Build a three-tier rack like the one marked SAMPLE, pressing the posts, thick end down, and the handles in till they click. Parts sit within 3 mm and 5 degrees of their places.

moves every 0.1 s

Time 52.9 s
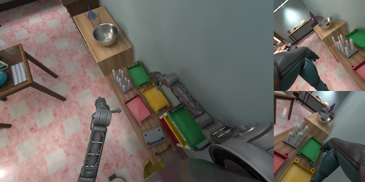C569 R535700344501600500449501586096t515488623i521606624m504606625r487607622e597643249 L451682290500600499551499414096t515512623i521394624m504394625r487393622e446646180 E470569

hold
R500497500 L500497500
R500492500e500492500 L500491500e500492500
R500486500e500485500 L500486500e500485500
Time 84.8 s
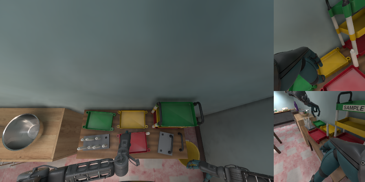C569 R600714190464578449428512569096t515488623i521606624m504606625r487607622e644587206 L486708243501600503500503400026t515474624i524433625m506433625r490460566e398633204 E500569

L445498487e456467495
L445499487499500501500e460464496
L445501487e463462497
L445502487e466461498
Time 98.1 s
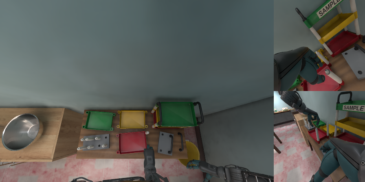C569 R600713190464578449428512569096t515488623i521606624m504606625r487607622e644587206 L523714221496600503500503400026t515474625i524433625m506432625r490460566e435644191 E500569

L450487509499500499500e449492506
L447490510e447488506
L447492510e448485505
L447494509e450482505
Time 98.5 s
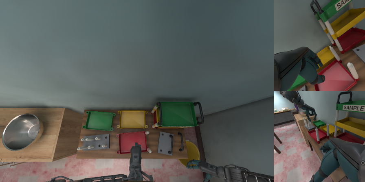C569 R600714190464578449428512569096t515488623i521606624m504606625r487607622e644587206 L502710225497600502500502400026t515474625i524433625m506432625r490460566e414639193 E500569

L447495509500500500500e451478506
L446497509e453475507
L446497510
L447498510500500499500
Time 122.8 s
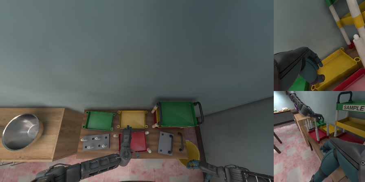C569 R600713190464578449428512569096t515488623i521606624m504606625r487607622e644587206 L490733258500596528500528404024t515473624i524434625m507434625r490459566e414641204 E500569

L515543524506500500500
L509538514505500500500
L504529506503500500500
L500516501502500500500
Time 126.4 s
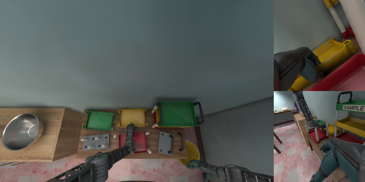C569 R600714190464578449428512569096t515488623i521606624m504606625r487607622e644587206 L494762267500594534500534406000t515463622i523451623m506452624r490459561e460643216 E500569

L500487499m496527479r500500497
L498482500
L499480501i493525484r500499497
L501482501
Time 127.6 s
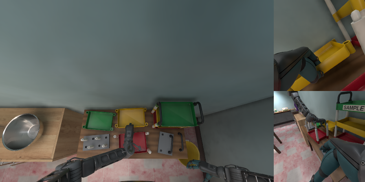C569 R600714190464578449428512569096t515488623i521606624m504606625r487607622e644587206 L492743265500594534500534406000t515463622i523451624m506452624r490458556e430645209 E500569

L487450485503499500500e453490486
L486449482
L486450480
L486451479503500500500
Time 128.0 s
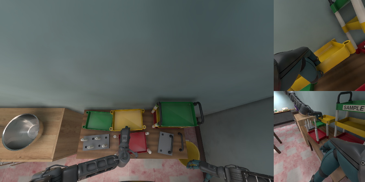C569 R600713190464578449428512569096t515488623i521606624m504606625r487607622e644587206 L486723257499593536501536407000t515463622i523451624m506452624r490458556e411639203 E500569

L487451478
L488452477503499500500e472484488
L490453475
L492453474503499500500
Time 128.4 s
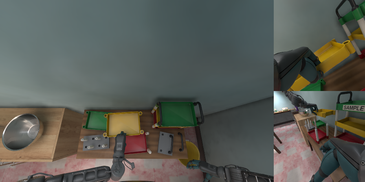C569 R600714190464578449428512569096t515488623i521606624m504606625r487607622e644587206 L481703248499592538502538408000t516463622i523451624m506452624r490458556e399633198 E500569

L495453472
L499455469503499500500t507454469m496527478r500499500
L505458467
L511463465503499500500e502497484
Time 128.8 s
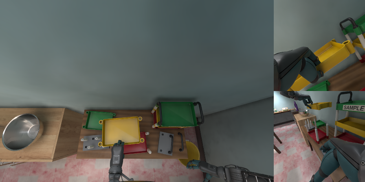C569 R600714190464578449428512569096t515488623i521606624m504606625r487607622e644587206 L481685235499591541503541409000t515463622i523451624m506452624r490457556e394628190 E500569

L518473464e512504484
L524487464502499500500
L526507468502499500500
L525525473
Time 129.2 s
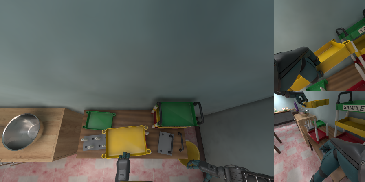C569 R600714190464578449428512569096t515488623i521606624m504606625r487607622e644587206 L490683221498590543504543410000t515463622i523451624m506452624r490457556e401630183 E500569

L519540481502500500500
L514548486502500500500
L508550492502500500500
L505546496
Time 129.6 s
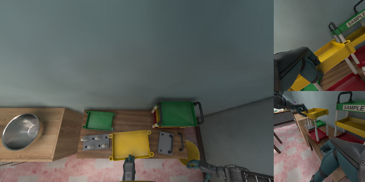C569 R600714190464578449428512569096t515488623i521606624m504606625r487607622e644587206 L496702216498589546504546411000t515463622i523451624m506452624r490457556e412635181 E500569

L502538499501499500500e518508506
L501530499
L500518500
hold
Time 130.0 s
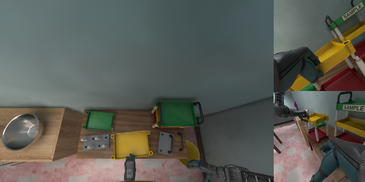C569 R600714190464578449428512569096t515488623i521606624m504606625r487607622e644587206 L496713216497589546505546411000t515463622i523451624m506452624r490457556e418638182 E500569

L500500500
hold
L501499499
L500502497501502500500t507455469i493526483m496528477
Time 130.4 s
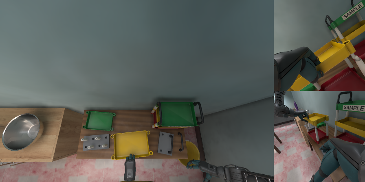C569 R600714190464578449428512569096t515488623i521606624m504606625r487607622e644587206 L496713216498589546505546411000t515463622i523451624m506452624r490457556e419638182 E500569

L500504495501503500500
L500504495501502500500
hold
hold
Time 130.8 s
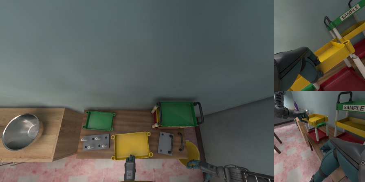C569 R600714190464578449428512569096t515488623i521606624m504606625r487607622e644587206 L496714214499589546502546411000t515463622i523451624m506453624r490457556e419638182 E500569

hold
L500501501
L500502501
L500505501
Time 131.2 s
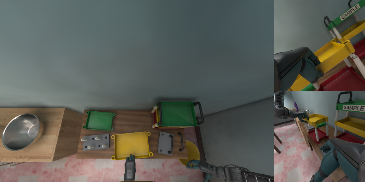C569 R600714190464578449428512569096t515488623i521606624m504606625r487607622e644587206 L496715214499589546502546411000t515463622i523451624m506453624r490457556e419638183 E500569

L500507500
L500508500
L500508500
L499507500499500500500
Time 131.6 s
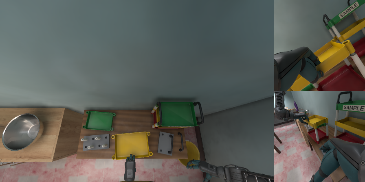C569 R600714190464578449428512569096t515488623i521606624m504606625r487607622e644587206 L496718214499589546502546411000t515463622i523451624m506453624r490457556e421639183 E500569

L500505501497500500500
L500504501495500500500
L500504501496500500500t506455470
hold
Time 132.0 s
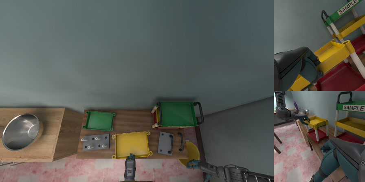C569 R600714190464578449428512569096t515488623i521606624m504606625r487607622e644587206 L496720215499591541503541409000t515463622i523451624m506453624r490457556e420639183 E500569

hold
L500499500500500500500
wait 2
L500500500t504463479i495520488m497522483
Lt501487495i498507496m499508495
Lt500501500i500499500m500499500
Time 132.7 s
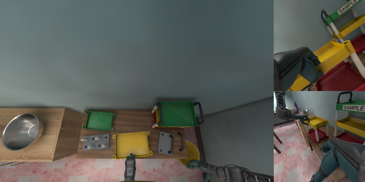C569 R600714190464578449428512569096t515488623i521606624m504606625r487607622e644587206 L496720215499591541503541409000t515464622i522450624m506452625r490457556e420639183 E500569

Lt500503500i500497500m500497500
Lt500504500i500495500m500495500
Lt500512501i501484501m500481500r500502504
Lt500512501r500501505
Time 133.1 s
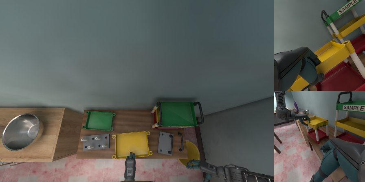C569 R600714190464578449428512569096t515488623i521606624m504606625r487607622e644587206 L496720215499591541503541409018t515472623i523440625m506439625r490458558e420639183 E500569

Lt500506502m500488501r500501505
Lt500499501m500497500r500501506
hold
L500498500r500501504
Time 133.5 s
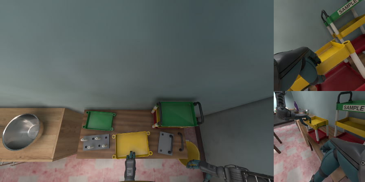C569 R600714190464578449428512569096t515488623i521606624m504606625r487607622e644587206 L496720215499591541503541409026t515474624i524433625m506433625r490459564e420639183 E500569

L499490500
L499481500499500500500
L496472501498501500500
L491469503497501500500
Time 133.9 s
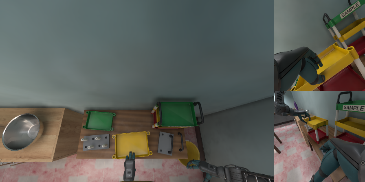C569 R600714190464578449428512569096t515488623i521606624m504606625r487607622e644587206 L495712215499592539502539408026t515474624i524433625m506433625r490460566e416637182 E500569

L476473507495500500500
L463480510494500500500e456482509
L453488513493500500500e452478514
L449494514492501500500
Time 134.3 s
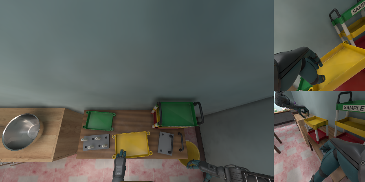C569 R600714190464578449428512569096t515488623i521606624m504606625r487607622e644587206 L480704219499595530502530405026t515474624i524433625m506433625r490460566e399630185 E500569

L449500515491501500500
L449504514491501500500
L450509514492500500500
L450513513492500500500
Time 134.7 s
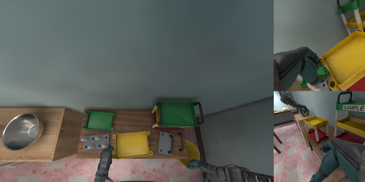C569 R600714190464578449428512569096t515488623i521606624m504606625r487607622e644587206 L459707224500598518501518402026t515474624i524433625m506433625r490460566e382618191 E500569

L452518513491500500500
L455523512491501500500e481478518
L461531511491501500500
L469536509492500500500
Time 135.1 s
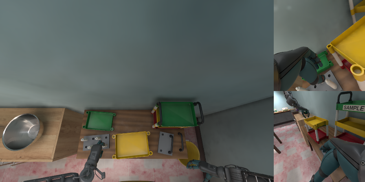C569 R600714190464578449428512569096t515488623i521606624m504606625r487607622e644587206 L441718228500600505500505400026t515474624i524433625m506433625r490460566e374609198 E500569

L481533505494500500500
L492525502495500500500
L498513501
L499505501
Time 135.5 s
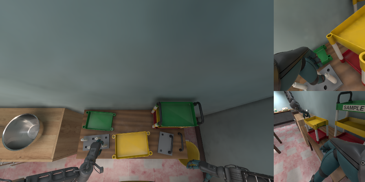C569 R600714190464578449428512569096t515488623i521606624m504606625r487607622e644587206 L438726229500600500500500400026t515474624i524433625m506433625r490460566e376611199 E500569

L500500500
hold
hold
hold
L501511499
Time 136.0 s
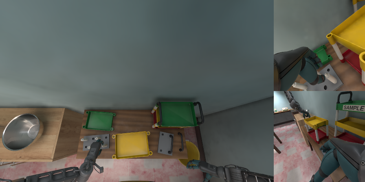C569 R600714190464578449428512569096t515488623i521606624m504606625r487607622e644587206 L438726229500600500500500400026t515474624i524433625m506433625r490460566e376611199 E500569

L501521499
L501526499
L500523500500500501500
L500514500
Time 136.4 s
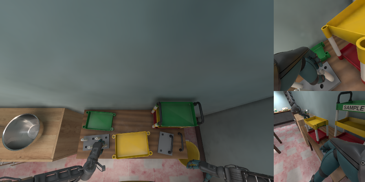C569 R600714190464578449428512569096t515488623i521606624m504606625r487607622e644587206 L438736229500600500500500400026t515474624i524433625m506433625r490460566e380617199 E500569

L500505500
hold
hold
Lt500496500i500504500m500504500
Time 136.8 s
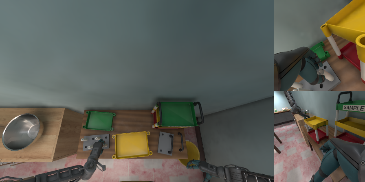C569 R600714190464578449428512569096t515488623i521606624m504606625r487607622e644587206 L438737229499600500500500400026t515474624i524433625m506433625r490460566e381618199 E500569

hold
Lt500496500i500505500m500504500
Lt500496500i500505500m500504500
Li500505500m500504500
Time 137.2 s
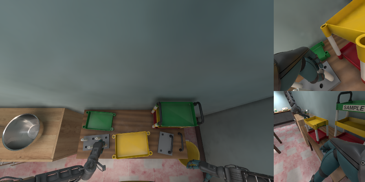C569 R600714190464578449428512569096t515488623i521606624m504606625r487607622e644587206 L438737229499600500500500400015t516469624i524439625m506438625r490460566e381618199 E500569

Lt499497500i500505500m500504500
Lt499496500i500505500m500504500
Li500505500m500504500
Lt500496500i500505500m500504500
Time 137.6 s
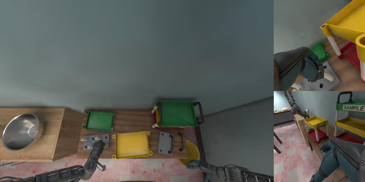C569 R600714190464578449428512569096t515488623i521606624m504606625r487607622e644587206 L438737229499600500500500400006t515465624i524445626m506443625r490460566e381618199 E500569

Lt500496500i500505500m500505500
Lt500501500i500501500m500505500
Lt501496499i499502499m500501499
Lt501491497i499504498m500502498r500500498
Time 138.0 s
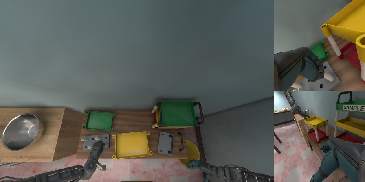C569 R600714190464578449428512569096t515488623i521606624m504606625r487607622e644587206 L438737229499600500500500400004t515465625i524447626m506445625r490460566e381618199 E500569

Lt501490497m500501498r500500497
L500498500t501491497m500503498
L500489500r500500497
L500479500i498504499m499505499r500500497e489487504
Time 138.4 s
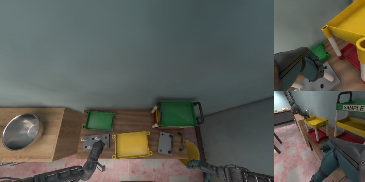C569 R600714190464578449428512569096t515488623i521606624m504606625r487607622e644587206 L438734229499600500500500400002t515463624i524447625m507445625r490459562e380617199 E500569

L501470502
L502465507i498505498m499505498r500500497
L507467519t501492498
L512471532501500500500r500499497
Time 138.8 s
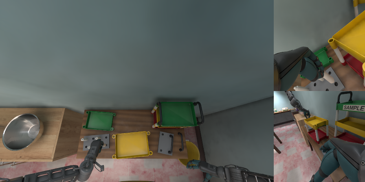C569 R600714190464578449428512569096t515488623i521606624m504606625r487607622e644587206 L440721234499600500500500400001t515463624i523447625m506446625r490459559e375610201 E500569

L517474543t500491497
L519476546t500490497r500499498
L521477547i499505498r500499499e503506519
L523477546501500500500
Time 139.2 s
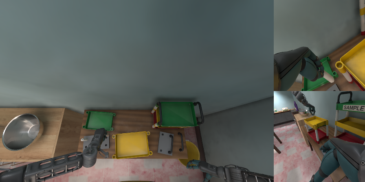C569 R600714190464578449428512569096t515488623i521606624m504606625r487607622e644587206 L448711252499600500500500400001t515463624i524447625m506445625r490458556e375610206 E500569

L526477544r499499499
L528478542501500500500
L532477539m500505498
L535477536t501490497i499506498
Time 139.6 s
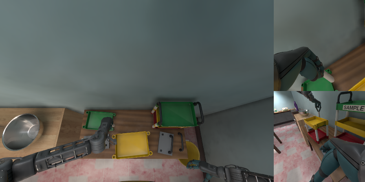C569 R600714190464578449428512569096t515488623i521606624m504606625r487607622e644587206 L460701269499600501500501400001t515463624i524448625m506445625r489457556e379616214 E500569

L540476529501500500500m500505497e523521522
L545476522e528523522
L548476512e532524518
L550478503e536525513
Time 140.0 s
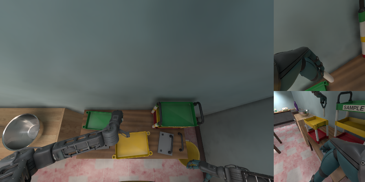C569 R600714190464578449428512569096t515488623i521606624m504606625r487607622e644587206 L478692277499600502500502400001t515462624i524448625m506445625r489457556e390625222 E500569

L550480493501500500500e538525509
L550482486e540524506
L549484479e541523502
L548486476e542520499
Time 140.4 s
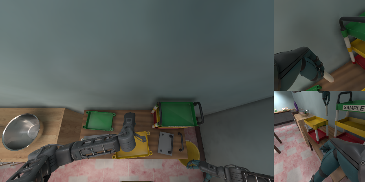C569 R600714190464578449428512569096t515488623i521606624m504606625r487607622e644587206 L499684271499600503500503400001t515462624i524448625m506445625r489457556e407635225 E500569

L546489471e542518496
L545491469e542516494
L543494468e542514492
L540497468501500500500e539511491
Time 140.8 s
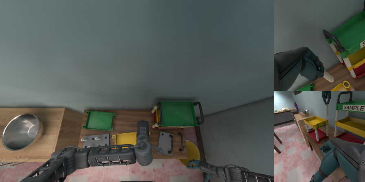C569 R600714190464578449428512569096t515488623i521606624m504606625r487607622e644587206 L517681258499600503500503400000t515462624i524448625m506445625r489457556e424642223 E500569

L531503474
L520507483
L510506492
hold
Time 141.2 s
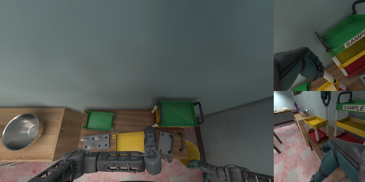C569 R600713190464578449428512569096t515488623i521606624m504606625r487607622e644587206 L524683252499600504500504400000t515462624i524448625m506445625r489457556e433644220 E500569

hold
hold
L500503500499500499500
L500505500499500498500
L500504500
